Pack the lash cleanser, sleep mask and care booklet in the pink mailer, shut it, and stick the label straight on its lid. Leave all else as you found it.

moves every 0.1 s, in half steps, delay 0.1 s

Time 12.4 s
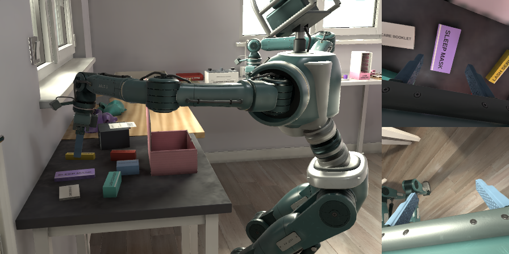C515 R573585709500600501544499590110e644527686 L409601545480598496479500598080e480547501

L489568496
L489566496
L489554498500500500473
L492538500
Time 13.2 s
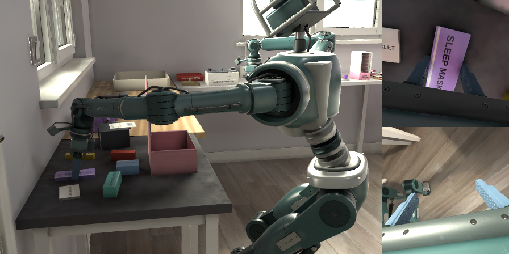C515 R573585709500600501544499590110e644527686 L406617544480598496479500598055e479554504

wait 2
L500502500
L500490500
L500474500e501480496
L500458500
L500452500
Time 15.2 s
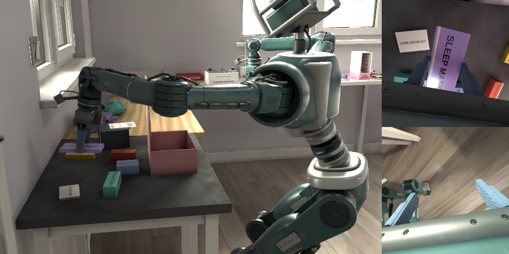C515 R573585709500600501544499590110e644527686 L419589533476597503509499600055e489543480

L575428458501540504500e555488428
L579432461503540505500e557496434
L580436465503540505500
L585438470503542505500
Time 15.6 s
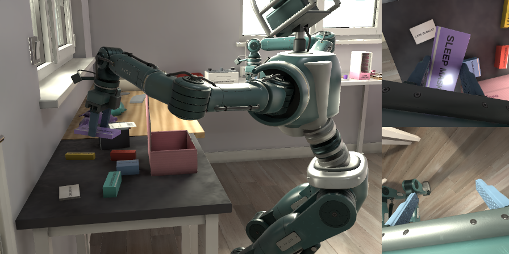C515 R573585709500600501544499590110e644527686 L435574525474596511537499593055e501543466

L589438476503542505500
L594444480503542505500
L598450488503542505500
L602458497503544505500
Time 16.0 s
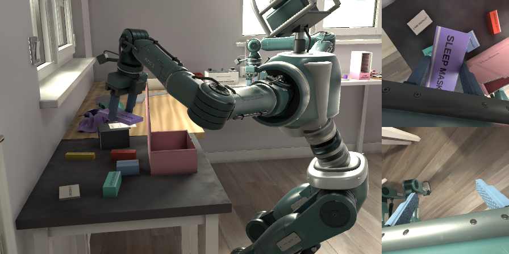C515 R573585709500600501544499590110e644527686 L453562519474594521563500578055e512546456

L603468511503548503500
L599486531502548502500
L593504548502546500500
L576524565500544498500
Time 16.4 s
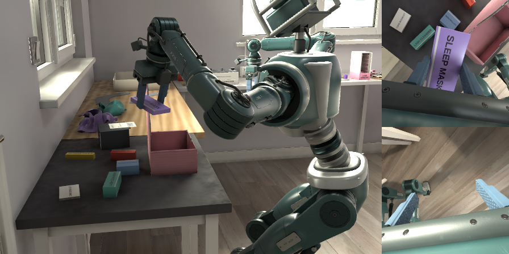C515 R573585709500600501544499590110e644527686 L474557523479593531585501553055e518548453

L557540577495540497500
L536554586493532495500
L520560588493526495500e445474539
L505566585491520496500e439470547
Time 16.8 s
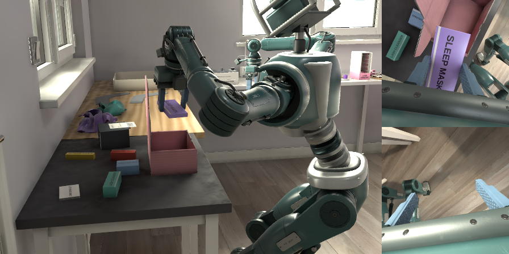C515 R573585709500600501544499590110e644527686 L485566539489594531596501529055e510545458

L494566583491518496500e431476559
L488568583489514496500e427484568
L483566580489512496500
L482556566491508498500
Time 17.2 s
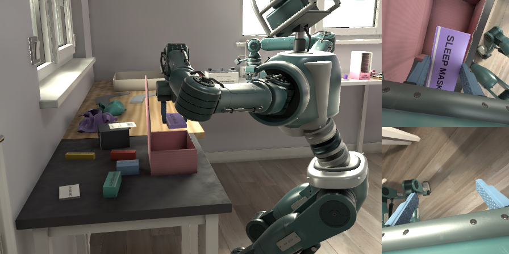C515 R573585709500600501544499590110e644527686 L484580556495597524598501517055e496541472

L483542549493506497500
L490524527
L496508511500502500500
hold
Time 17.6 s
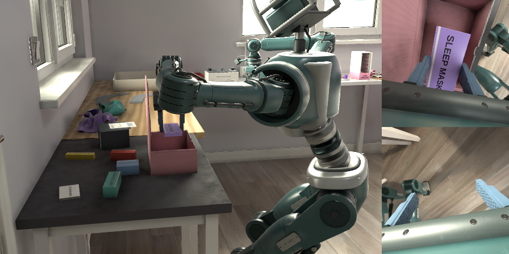C515 R572585709500600501544499590110e644527686 L482588565497598520599500514055e490541479

hold
L500516498
L500538498
L500560498
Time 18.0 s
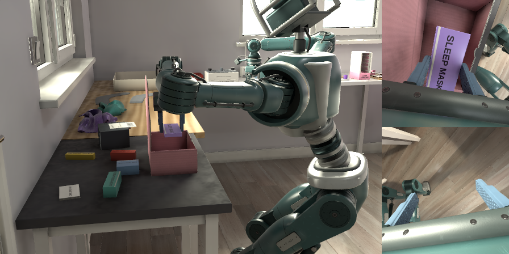C515 R573585709500600501544499590110e644527686 L482590565497598521599500513055e490542479

L500570500
L500576500
L500576498e498520500
L500566498
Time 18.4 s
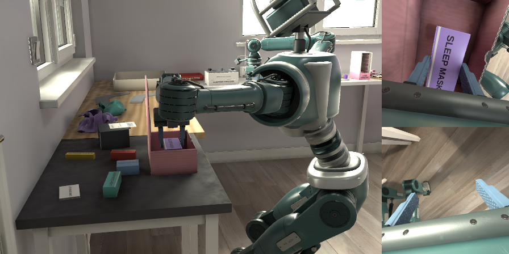C515 R573585709500600501544499590110e644527686 L482605565497598521599500513055e490547479

L500552500
L500536500
L500522500500500500512
L500510500
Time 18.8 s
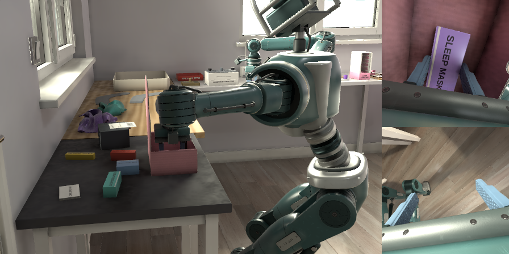C515 R573585709500600501544499590110e644527686 L481615565497598521599500513055e489550479

hold
hold
hold
hold
L500496500
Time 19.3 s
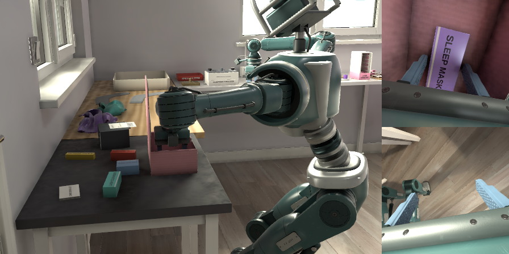C515 R573585709500600501544499590110e644527686 L481616565497598521599500513067e489550479

L500480500
L500460500
L500436500
L500418500
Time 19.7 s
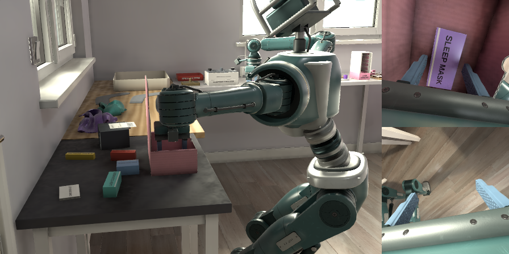C515 R573585709500600501544499590110e644527686 L481608565497598521599500513067e490548479

L504410491
L512418479500500500512
L521440456502498500500
L528466434504496499500
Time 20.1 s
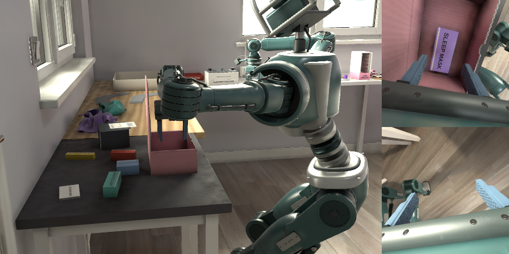C515 R573585709500600501544499590110e644527686 L484591560497598521599500514077e493544474

L532486415506496499500
L529498403505496497500
L516504398506494499500
L501508399508492498500
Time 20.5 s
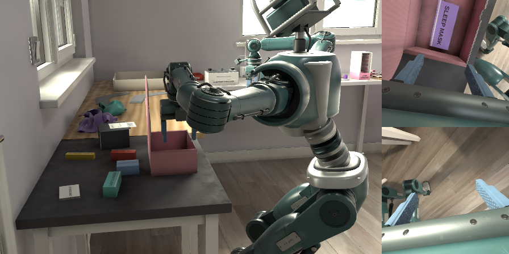C515 R573585709500600501544499590110e644527686 L489590541497597526598498517079e513549456

L480508402508492498500
L459510409508492498500e581526467
L437512420506492501500e548520485
L423512432506492501500
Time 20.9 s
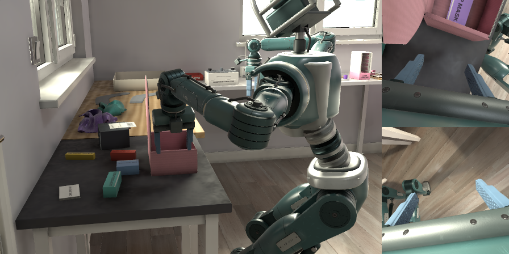C515 R573585709500600501544499590110e644528686 L481592521496595531597496523079e530554447

L409510445504494501500
L402512457504494501500
L396510468505494503500
L393510473
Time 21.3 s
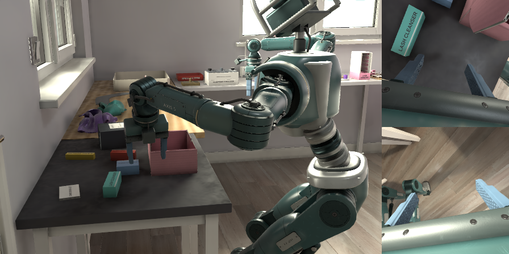C515 R573585709500600501544499590110e644527686 L461594512494593535596496527079e525552449

L390512478503496503500
L389510482503496505500
L390510486503496505500
L389508489
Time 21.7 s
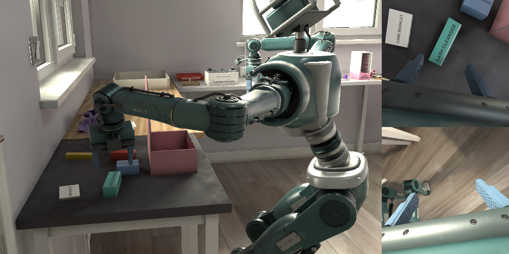C515 R573585709500600501544499590110e644527686 L438596507491592537596497529079e512550456

L389508491501498504500
L393506492501500506500e427486566
L410506494501500506500
L429500496
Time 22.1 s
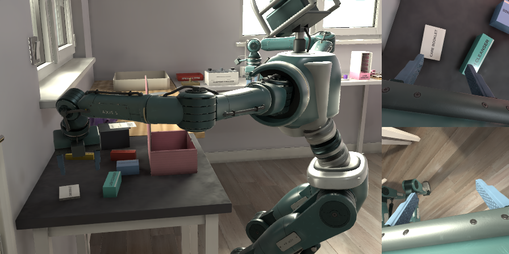C515 R572585709500600501544499590110e644527686 L417597505489592539596499529079e497547469

L461502499500500502500
hold
hold
hold
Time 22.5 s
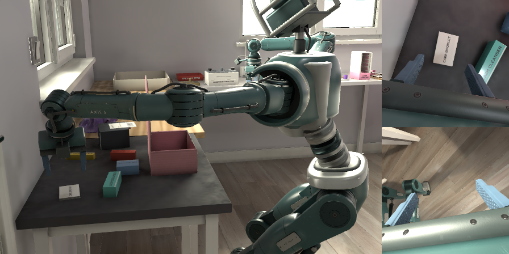C515 R573585709500600501544499590110e644527686 L412598505488591539596500529079e493547474

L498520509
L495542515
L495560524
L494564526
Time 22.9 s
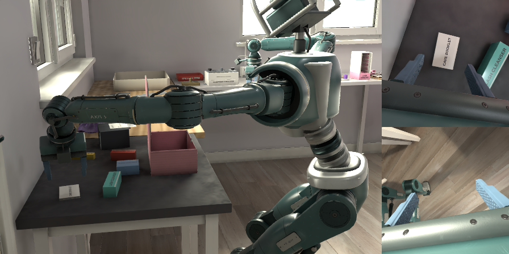C515 R573585709500600501544499590110e644527686 L412605507488591539596500529079e492550475

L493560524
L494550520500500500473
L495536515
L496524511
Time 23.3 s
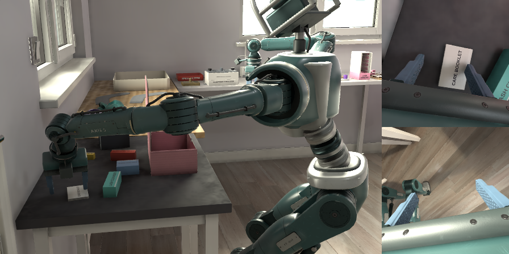C515 R573585709500600501544499590110e644527686 L411615512489591539596500529069e490554478

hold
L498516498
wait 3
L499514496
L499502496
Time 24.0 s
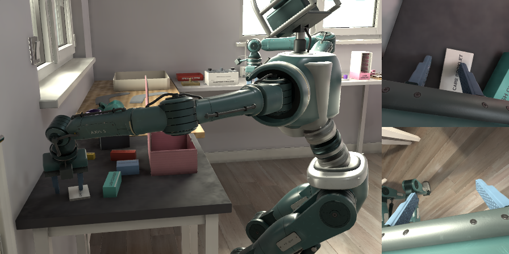C515 R573585709500600501544500590110e644527686 L410615513489591540596499529052e490554479

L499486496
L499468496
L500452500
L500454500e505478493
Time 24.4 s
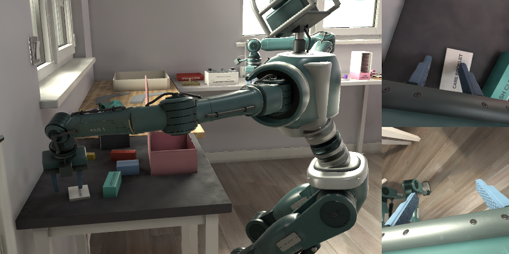C515 R573585709500600501544499590110e644527686 L410611512489591539596500529052e490552478

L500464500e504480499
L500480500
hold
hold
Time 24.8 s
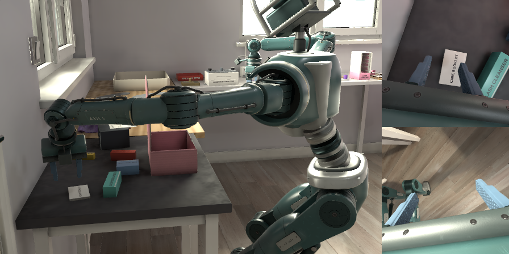C515 R573585709500600501544499590110e644527686 L410605512488591539596500529052e491550477

hold
L516484490489498496527
L533470482478498493500
L540460477473496492500
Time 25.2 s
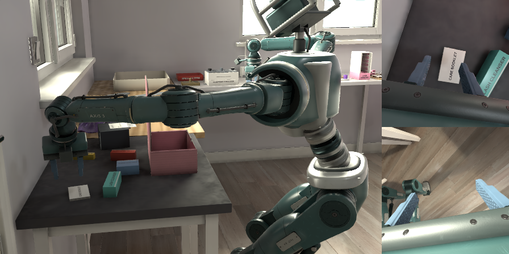C515 R572585709500600501544499590110e644527686 L414602511490594532595500530063e492547475

L536466477473496492500
L523478484482498494500
hold
hold
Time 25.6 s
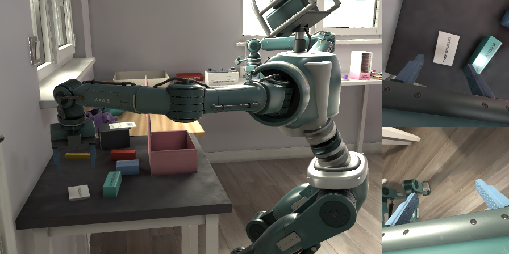C515 R573585709500600501544499590110e644527686 L419597507493598519595500532079e494545473

hold
hold
L499520504
L498544509
L497564513
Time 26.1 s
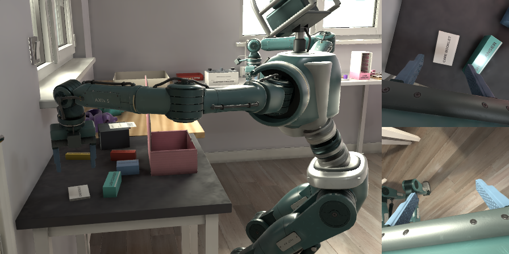C515 R573585709500600501544499590110e644527686 L418599508493598519595500531079e493546474

L495570513
L497566513e489514513
L496554511500500500473
L495536507
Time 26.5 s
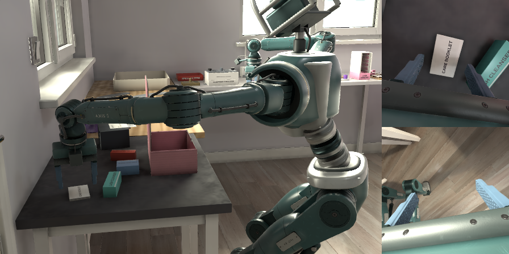C515 R572585709500600501544499590110e644527686 L418613511494598519595500531079e491549476

L499524504
L500512502
hold
hold
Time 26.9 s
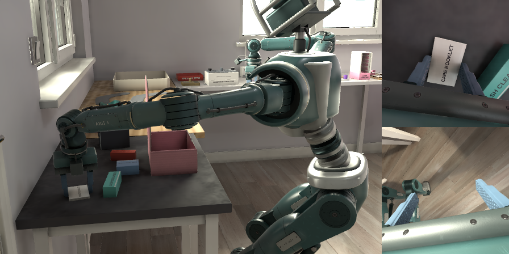C515 R573585709500600501544499590110e644527686 L417617511493598519595500531054e491550477

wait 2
L500502502
L500490502
L500474502
L500458500
L500454498
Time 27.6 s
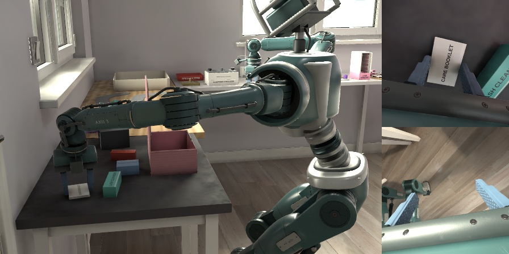C515 R573585709500600501544499590110e644527686 L417614512494598519595500531054e491549477

L500456498
L500464498
L500478500
hold
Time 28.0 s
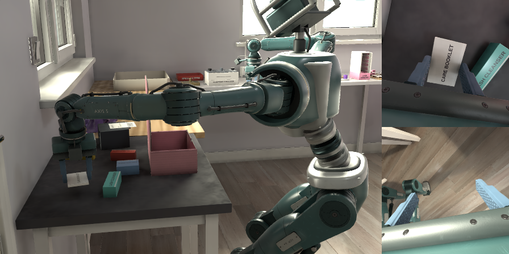C515 R573585709500600501544499590110e644527686 L417605512493598519595500531054e492547476

hold
hold
hold
L525494494500500498500
L551486488499502496500
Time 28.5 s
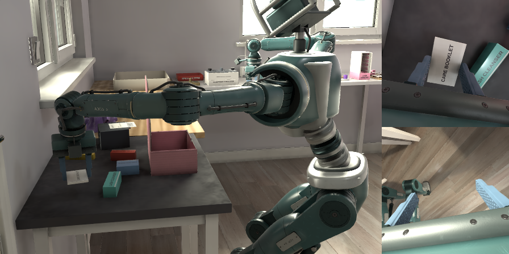C515 R572585709500600501544499590110e644527686 L419605511494598519595499531054e493547475

L576476483499502496500
L592472481499502494500
L603472483499504494500
L606472486499504494500
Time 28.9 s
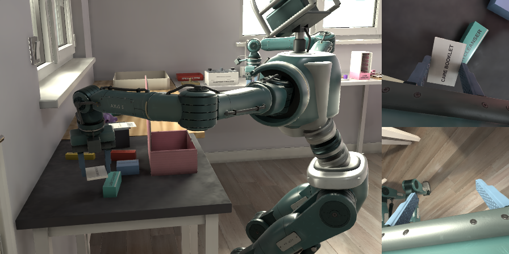C515 R573585709500600501544499590110e644527686 L437599507497598518596497529054e504548462

L607474492499506494500
L606474498501506496500
L608476506501506496500
L607478512500508498500
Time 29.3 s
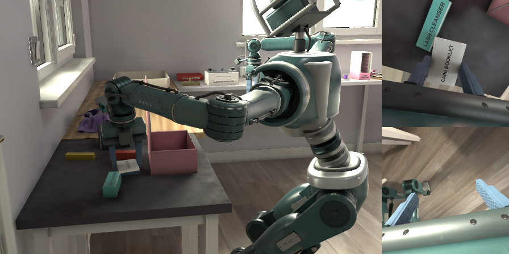C515 R573585709500600501544499590110e644527686 L459594506500598518596495526054e519551452

L602480526500508500500
Re502500500 L599482539500508500500e538520485
L589484556502510500500
L576484571502510502500
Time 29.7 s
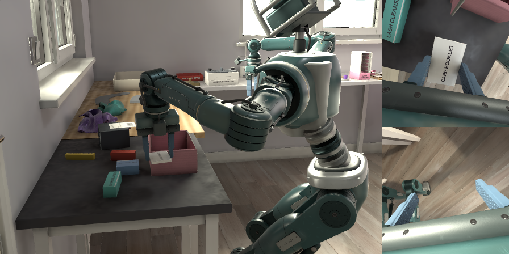C515 R573585709500600501544499590110e644527686 L480590514500598518598496520054e527554448

L557488586502508502500
L540490595502506502500
L522494604502506502500
L506494607503504503500
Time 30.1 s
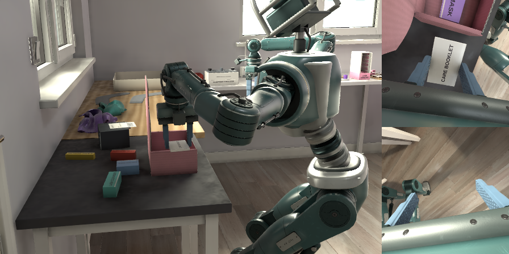C515 R573585709500600501544499590110e644527687 L489588533499598519599498515054e516549454

L490496609503504503500
L479498607e408454583
L473498605
L467496598502500502500
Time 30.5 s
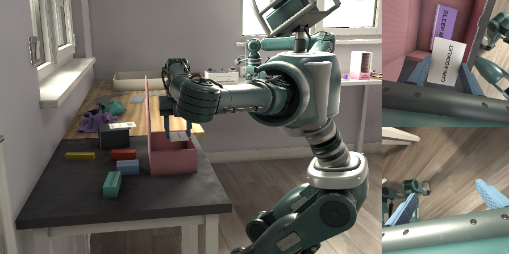C515 R572585709500600501544499590110e644527686 L486588555498598520599499513054e497540470

L470498583
L474500564
L484500537
L493500514500500502500
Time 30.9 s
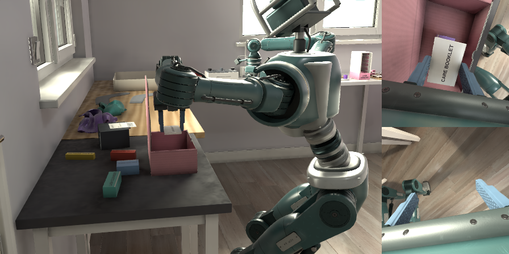C515 R573585709500600501544499590110e644527687 L481588569498598520599499513054e489537483

hold
hold
L500522498
L500546498
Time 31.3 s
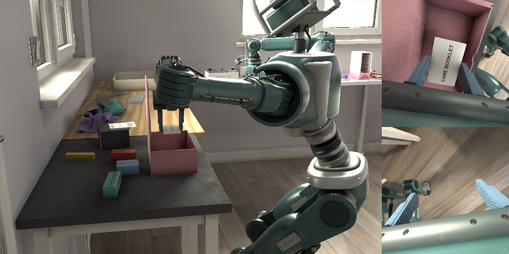C515 R573585709500600501544499590110e644527687 L481589569497598521599500513054e489538483

L500572498e497522497
L502584498e496522501
L502582498
L500570500
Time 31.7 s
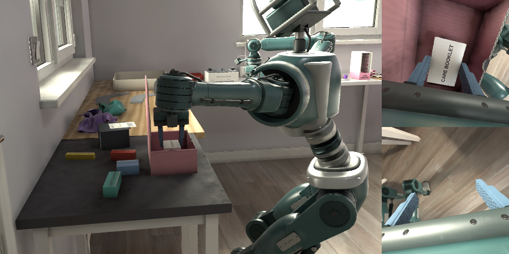C515 R573585709500600501544499590110e644527687 L481605569497598520599500513054e488543483

L500548500
L500530500500500500512
L500514500
hold
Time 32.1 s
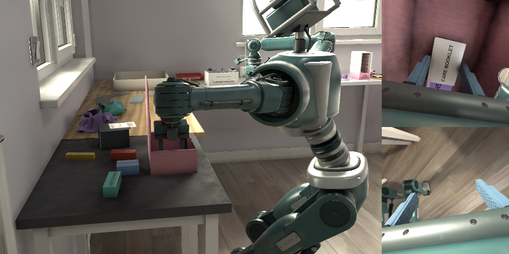C515 R573585709500600501544499590110e644527687 L481613569497598520599500513065e487546484

hold
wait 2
L500496500
L500480500
L500458500
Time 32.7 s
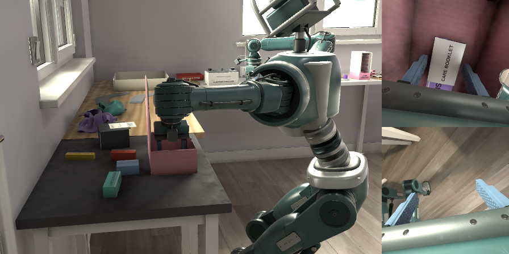C515 R573585709500600501544499590110e644527687 L481612569497598520599500513066e487545483

L500430498
L501412496500500500494
L508412480500498500500
L517426459500496500500
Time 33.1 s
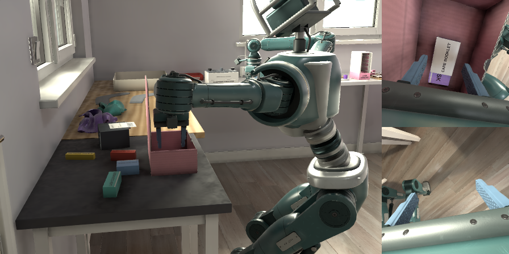C515 R573585709500600501544499590110e644527687 L481597568497598521599500513060e489540481

L524448433500492500500
L529466411500490500500
L526478398500490500500
L518482391500492500500
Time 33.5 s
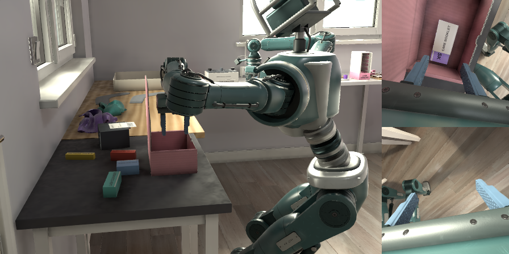C515 R573585709500600501544499590110e644527687 L486587552495598521598500519060e502543465

L502486391498494500500
L485490391
L463496400496502499500
L441500411493506497500
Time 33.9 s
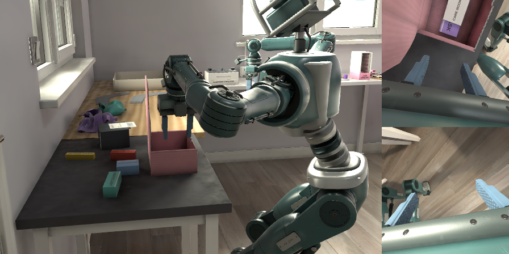C515 R573585709500600501544499590110e644527687 L485584530494598520597501523060e519550452

L418508430491510496500
L404516448489512496500
L395526471487514499500
L391530488485514499500e432474544
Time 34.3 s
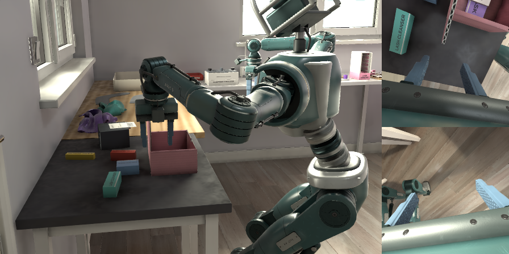C515 R573585709500600501544499590110e644527687 L468586517498599515599500515060e515549454

L390534503484514500500e424470554
L394534512484512500500
L409532517486510501500
L430526516488508501500
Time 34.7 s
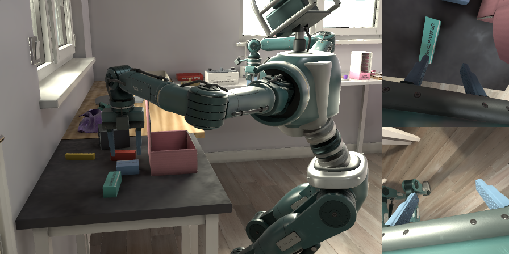C515 R573585709500600501544499590110e644527687 L447592517501600504600499506060e500544466

L460516511
hold
hold
hold
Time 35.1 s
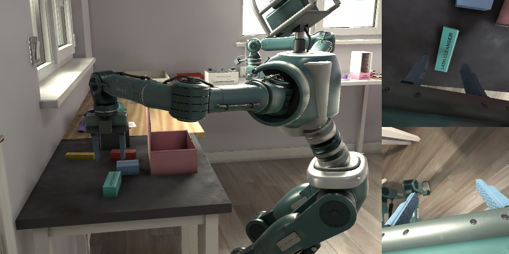C515 R573585709500600501544499590110e644527687 L440595519501600500600499503060e496543470

L500522500
L500544498
L502564498
L502570500
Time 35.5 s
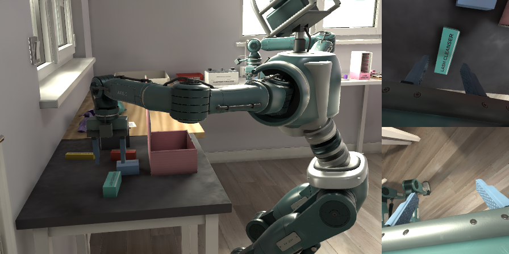C515 R573585709500600501544499590110e644527687 L440601519500600500600500503060e497546470

L502568500
L500556500500500500473e498506502
L498540500
L498524500
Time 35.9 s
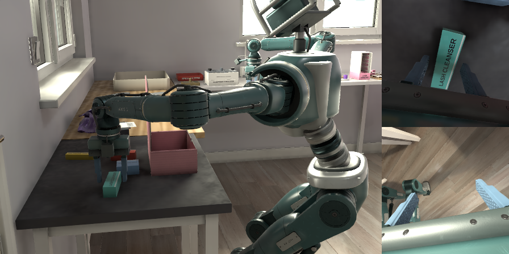C515 R573585709500600501544499590110e644527687 L440614519500600500600500503054e496548471

L500512500
hold
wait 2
L502502500500500500497
L500498500
